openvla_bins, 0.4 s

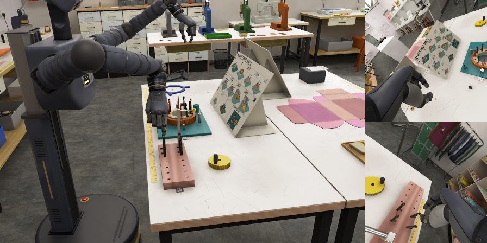R -66 30 1139, 4 92 39, 5 38 -92, 6, tips 15 32 125, 16 61 126, 7 44 74, -10 41 66, -22 39 60. L 27 -420 1674, 4 91 41, -89 -16 43, 5, tips 16 -32 124, 16 -61 125, 6 -44 74, -9 -40 65, -21 -39 59. Base. Camera 629, -3 -91 -41

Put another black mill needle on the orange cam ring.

129 150 135 128 129 129 0 128 132 128 128 124 128 128 128 128 128 128 128 128 128 128 128 128 128 128 128 128 13 128 128 128 128 128 128 128 128 128 128 128 128 128 128 128 128 128 128
